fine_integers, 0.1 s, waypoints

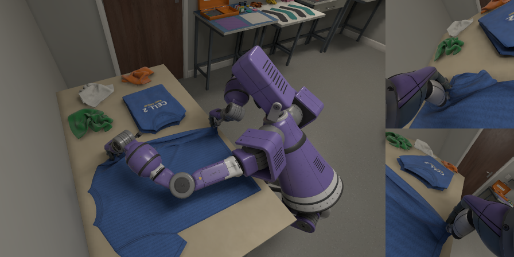R 392 71 861, 5 -2 -100, 94 -35 6, 0, tips 14 44 121, 19 59 125, 5 58 124, -12 54 122. L 632 503 824, -1 1 -100, -99 -12 1, 0, tips 11 -57 117, 23 -56 125, 5 -63 129, -13 -50 122. Base. Camera -39 762 1697, 44 -53 -73, -76 -65 2
39189,7069,86145,25368,17684,483,0,1417,4450,12127,1876,5888,12471,476,5766,12370,-1216,5419,12170,63242,50270,82380,-23517,20814,141,0,1070,-5720,11705,2293,-5615,12498,456,-6349,12918,-1302,-4979,12187,0,0,0

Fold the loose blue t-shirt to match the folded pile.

39111,7011,86223,25436,17721,450,0,2001,7213,10555,1955,3816,11617,495,4906,11967,-1218,5456,12172,61980,50970,82632,-23610,20708,201,0,1945,-7552,10524,1916,-3432,11453,428,-4392,11960,-1294,-5039,12173,-54,41,0
